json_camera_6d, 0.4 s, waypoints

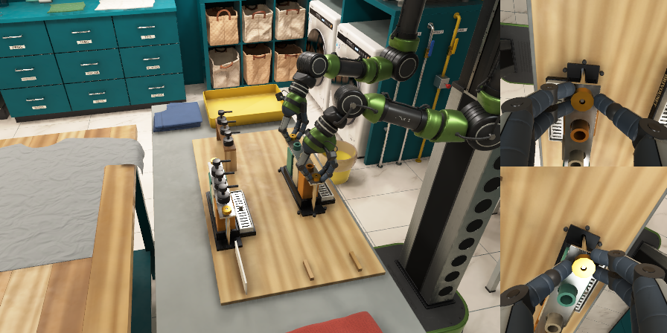R 140 -102 1301, 2 81 59, 75 -40 53, 20, tips 0 -21 145, 12 16 146, -12 16 146. L 187 25 1122, 2 81 58, -98 14 -16, 20, tips 0 20 144, 12 -18 147, -12 -17 146. Base. Camera 835, -1 -81 -59
{"right": {"position": [0.140, -0.102, 1.301], "rotation": [-0.664, -0.430, 0.612, 0.748, -0.401, 0.529], "gripper": 0.020, "thumb": [0.000, -0.021, 0.145], "index": [0.012, 0.016, 0.146], "middle": [-0.012, 0.016, 0.146]}, "left": {"position": [0.187, 0.025, 1.122], "rotation": [0.207, 0.568, -0.796, -0.978, 0.136, -0.157], "gripper": 0.020, "thumb": [0.000, 0.020, 0.144], "index": [0.012, -0.018, 0.147], "middle": [-0.012, -0.017, 0.146]}, "base": [0.000, 0.000, 0.000]}

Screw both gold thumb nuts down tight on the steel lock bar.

{"right": {"position": [0.140, -0.101, 1.301], "rotation": [-0.994, 0.076, -0.082, -0.111, -0.581, 0.806], "gripper": 0.025, "thumb": [0.000, -0.023, 0.145], "index": [0.012, 0.020, 0.146], "middle": [-0.012, 0.020, 0.146]}, "left": {"position": [0.186, 0.026, 1.122], "rotation": [0.918, 0.222, -0.329, -0.397, 0.545, -0.739], "gripper": 0.023, "thumb": [0.000, 0.020, 0.144], "index": [0.012, -0.020, 0.147], "middle": [-0.012, -0.019, 0.146]}, "base": [0.000, 0.000, 0.000]}
